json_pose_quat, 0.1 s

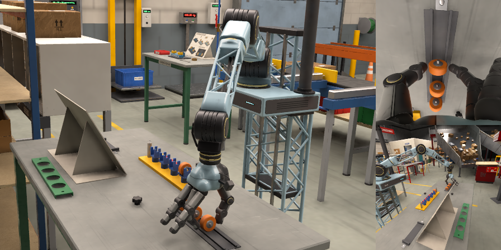R 651 627 37, 0 0 -100, 100 2 0, 52, tips 0 -39 176, 30 125 157, 0 36 178, -30 121 160. Base. Camera 1297 1668 645, -47 -85 -26, -88 47 3
{"arm": {"position": [0.651, 0.627, 0.037], "rotation": [0.002, -0.700, -0.714, 0.001], "gripper": 0.052, "thumb": [0.000, -0.039, 0.176], "index": [0.030, 0.125, 0.157], "middle": [0.000, 0.036, 0.178], "ring": [-0.030, 0.121, 0.160]}, "base": [0.000, 0.000, 0.000]}

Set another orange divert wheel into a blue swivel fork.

{"arm": {"position": [0.651, 0.627, 0.034], "rotation": [0.001, -0.700, -0.714, -0.001], "gripper": 0.038, "thumb": [0.000, -0.033, 0.176], "index": [0.030, 0.124, 0.158], "middle": [0.000, 0.030, 0.178], "ring": [-0.030, 0.125, 0.156]}}
